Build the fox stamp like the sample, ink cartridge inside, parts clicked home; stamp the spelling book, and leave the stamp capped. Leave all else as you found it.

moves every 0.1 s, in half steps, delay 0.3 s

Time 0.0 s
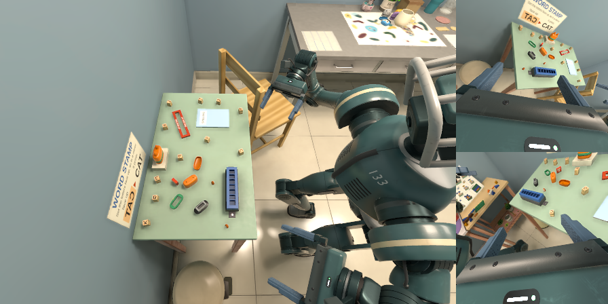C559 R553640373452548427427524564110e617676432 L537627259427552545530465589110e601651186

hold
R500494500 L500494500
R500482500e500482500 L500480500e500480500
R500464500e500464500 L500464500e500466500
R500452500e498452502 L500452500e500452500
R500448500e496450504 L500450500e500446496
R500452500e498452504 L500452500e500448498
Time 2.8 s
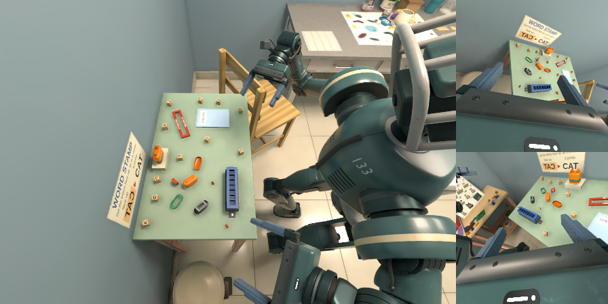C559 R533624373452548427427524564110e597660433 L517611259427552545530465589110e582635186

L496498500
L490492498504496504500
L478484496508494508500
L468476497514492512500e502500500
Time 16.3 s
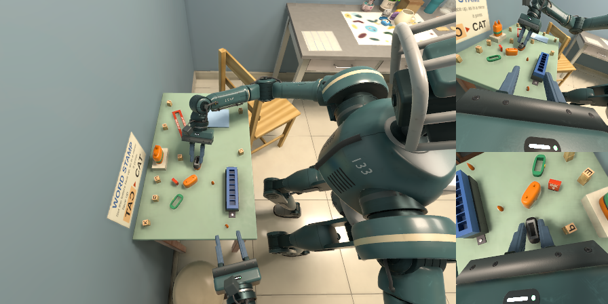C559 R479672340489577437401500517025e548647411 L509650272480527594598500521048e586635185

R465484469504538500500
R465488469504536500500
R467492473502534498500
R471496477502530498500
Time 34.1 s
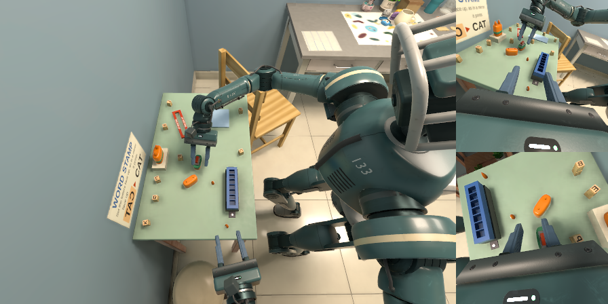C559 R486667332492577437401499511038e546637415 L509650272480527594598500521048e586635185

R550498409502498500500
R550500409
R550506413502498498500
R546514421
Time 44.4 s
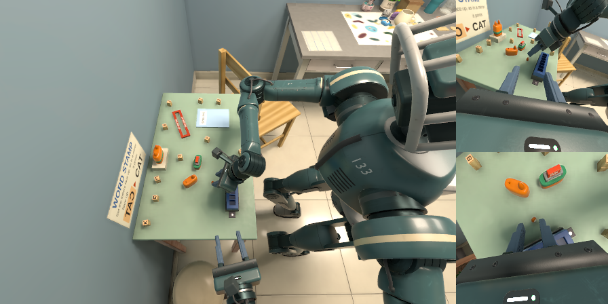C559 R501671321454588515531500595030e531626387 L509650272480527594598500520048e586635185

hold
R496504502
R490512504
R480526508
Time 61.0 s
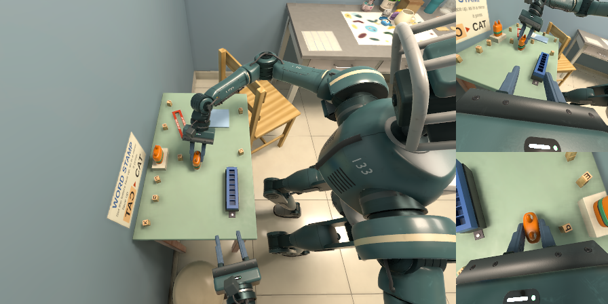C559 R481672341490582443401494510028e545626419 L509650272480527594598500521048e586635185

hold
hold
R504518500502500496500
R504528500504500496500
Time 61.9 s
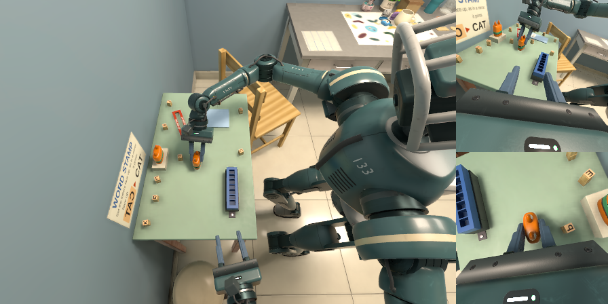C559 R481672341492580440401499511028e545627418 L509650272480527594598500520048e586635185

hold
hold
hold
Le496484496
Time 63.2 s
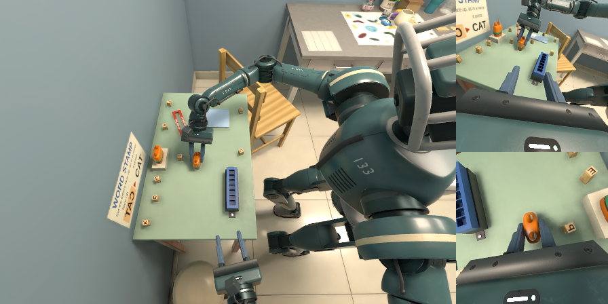C559 R481674341493580440401499510028e545628418 L509650272480527594598500521048e584626183

hold
R506534500506500496500 L492502512502504500500
R506522500504500496500 L491502528502506500500
R508504504502500498500 L491502558502508500500e460534519
R512484512500500498500 L492500586502512500500e441542529
R521462530500504500500 L492498604502516500500
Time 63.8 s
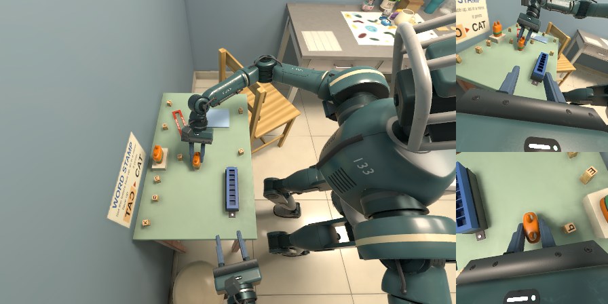C559 R481674341493580440401499511028e545627418 L508650274482526595598500519048e582628184

R533446545498506500500 L492500608500516500495
R545448559498508500500 L494502610500516500500
R550452567500508500500 L494504610502514500500
R552458571500508500500 L494508610502514500500
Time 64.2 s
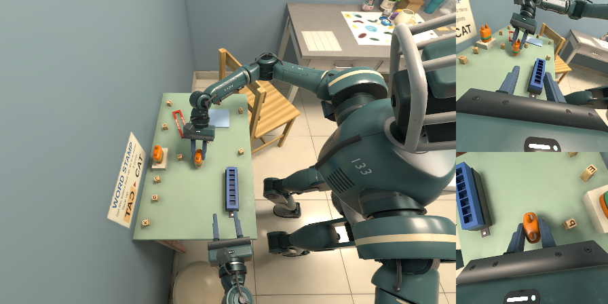C559 R484669346492580441401500513028e550625425 L507650293491525597600500509048e567638193

R552464571500508498500 L494512608502516500500
R552474571500510498500 L494516608502516500500
R550480567500508500500e575478542 L494518606500514500500
R541488555500506500500 L494522608500514502500
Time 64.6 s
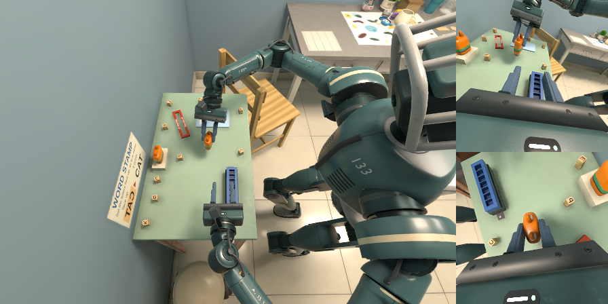C559 R495659360488580441402499519028e564620437 L505651316503523597600499498043e550646208

R531492543500506500500 L494526608502516500500
R519498526 L494530606502516500500
R508500514 L494530604502514500500
L496528594500514500500
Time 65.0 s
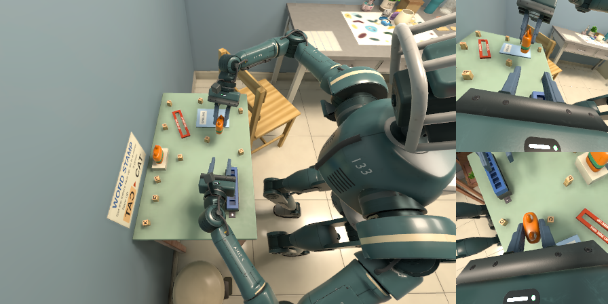C559 R504655372485580442403499524028e576617444 L504654337513523597599500487043e541650223

L496524580500512500500
R500500500 L497516552
L499508526500502500500
L498502508
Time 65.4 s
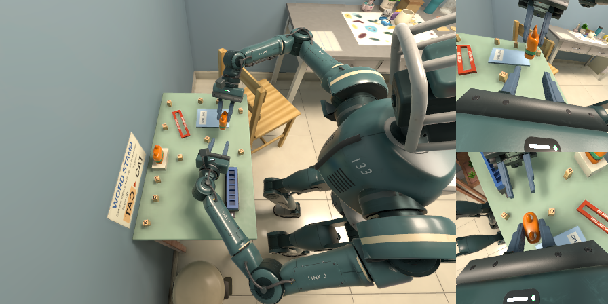C559 R506655376484580442403500526028e580616445 L503661361526521594597499474043e534653252

hold
hold
hold
L502502510
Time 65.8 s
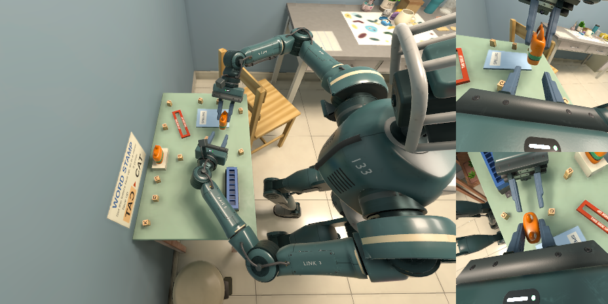C559 R506655376484580442403500526028e580616445 L502662367527521594596499472043e534652256

L504502522502500502500
L511502540502498502500
L515502552502498502500
L515502552502498502500
L511500542
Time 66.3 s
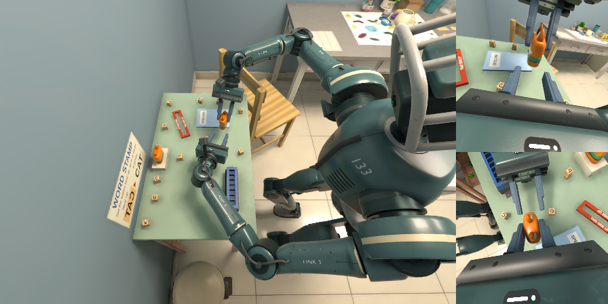C559 R506655376484580442403500526028e580616445 L503662370527521594596500472043e534653259

L507500526
L504500514
hold
hold
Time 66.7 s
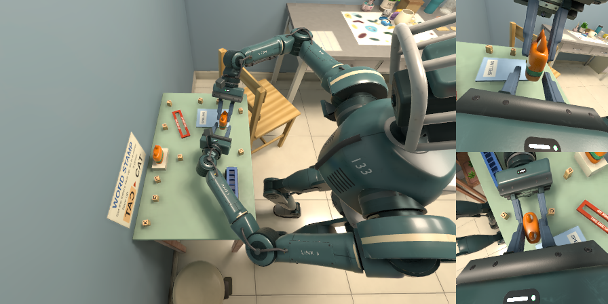C559 R506655376484580442403500526028e580616445 L506663380526520595596501474043e534653266

L500500498500500500460
L500500500500500500460
L500500500500500500460
hold
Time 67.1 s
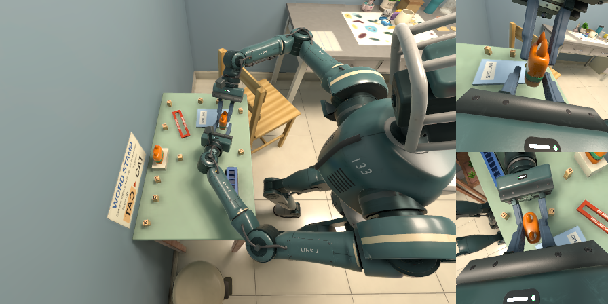C559 R506655376484580442403500526028e580616445 L506663381526520595596501474043e534653267

hold
hold
hold
hold
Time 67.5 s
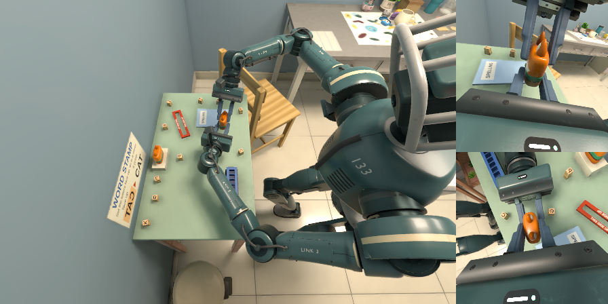C559 R506655376484580442403500526028e580616445 L506663381526520595596501474028e534653267

R500500500500500500510
R500500500500500500506
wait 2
R500504500
R502512500
R502516500
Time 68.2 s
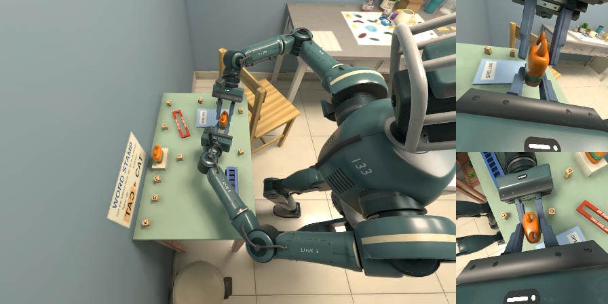C559 R506655376484580442403500526034e580616445 L506663381526520595596501474028e534653267

R500516500
R498512500
hold
hold
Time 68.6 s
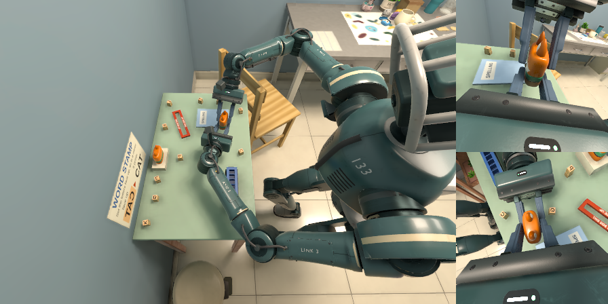C559 R506658376484580442403500526034e580617445 L506663381526520595596501474028e534653267

R502500500500500500466
hold
hold
hold
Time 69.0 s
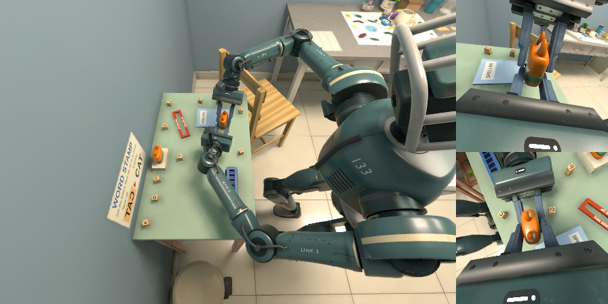C559 R506658376484580442403500526032e580617445 L506663381526520595596501474028e534653267

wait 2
R500496500
R500492500
R500480498
R500468498
R500458498498500500500 L498508498
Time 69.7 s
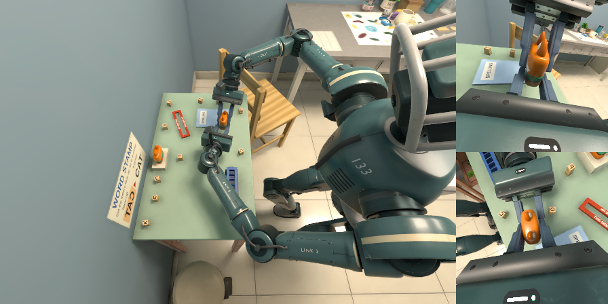C559 R506658376484580442403500526028e580617445 L506662381526520595596501474028e534653267

R500462502
R500476502
R500486500
hold
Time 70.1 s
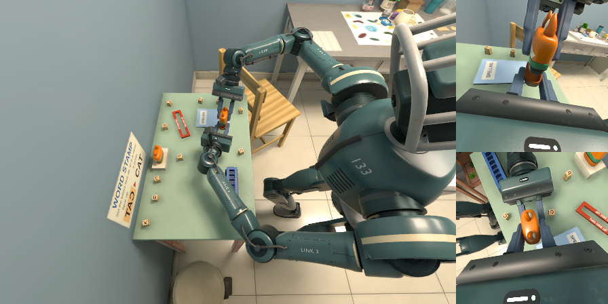C559 R506651376485580442403500526028e580616445 L506663381526520595596501474028e534653267

hold
hold
R496500508
R492502522
R485512550
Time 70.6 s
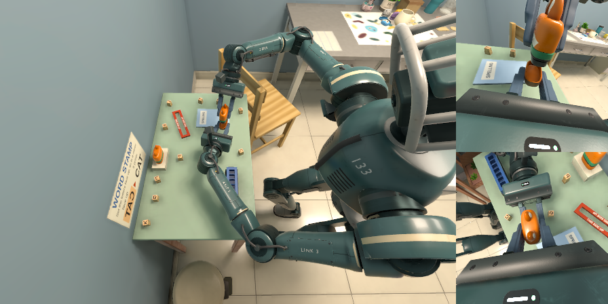C559 R506649376484580442403500526028e579615445 L506663381526520595596501474028e534653267

R478524575500500498500
R474540587
R474558581502500498500
R481574560
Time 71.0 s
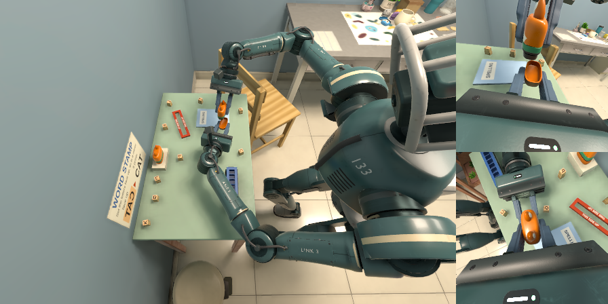C559 R503652386485580442403501526028e581616446 L506663381526520595596501474028e534653267

R489582536
R496576516
R500562506e498508498
R500540500
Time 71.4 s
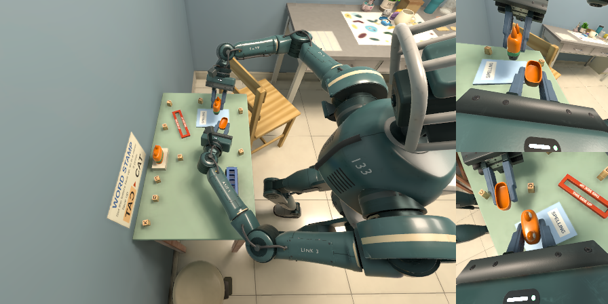C559 R499664398486580442403502526028e580619445 L506663381526520595596501474028e534653267

R500520500
R500512500
R500510500502500500500
R500512498
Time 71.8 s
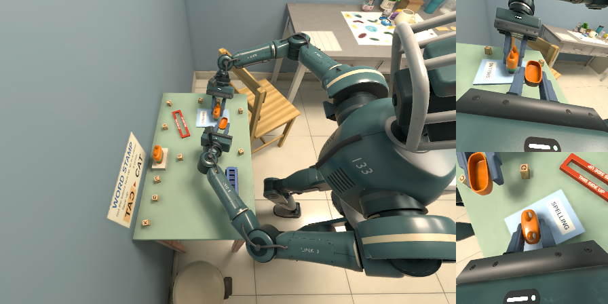C559 R498676400486580442403501526028e580621445 L506663381526520595596501474028e534652267

R500514498502500498500
R502516498
hold
R502518498
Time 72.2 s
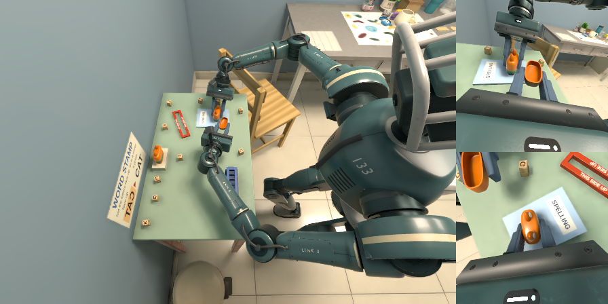C559 R498677400485580442403501526028e579622444 L506662381526520595596501474028e534652267

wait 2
R502510498502500498500
R502500500
R500482500
R500462498500500500500
R500436498
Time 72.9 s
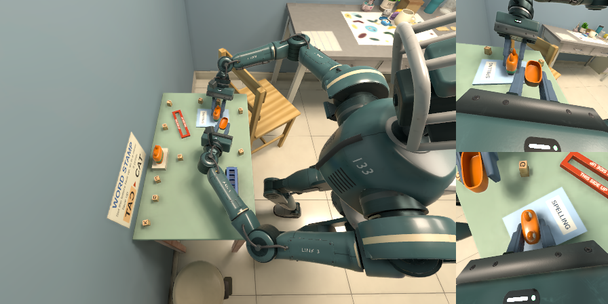C559 R498677400485580442404501526028e580622445 L506663381526520595596501474028e534652267

R502420496
R506420480
R511432460
R519448434
